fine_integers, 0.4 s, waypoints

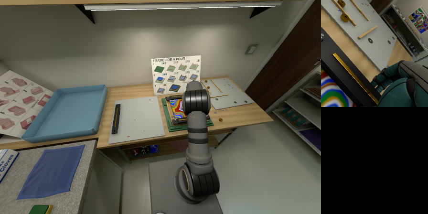R 515 -234 56, -4 0 -100, 3 -100 0, 33, tips 14 16 104, 18 62 105, 3 62 105. Base. Head -9 49. Camera 17 147 654, 65 -10 -75, -15 -99 0
51503,-23378,5610,31394,488,-640,3264,1378,1640,10406,1768,6157,10516,325,6172,10533,0,0,0,-1497,8500

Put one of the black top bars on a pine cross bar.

51495,-23342,7102,31393,485,-642,4147,1367,1063,10405,1770,6500,10480,322,6586,10541,-1,7,0,-1492,8476
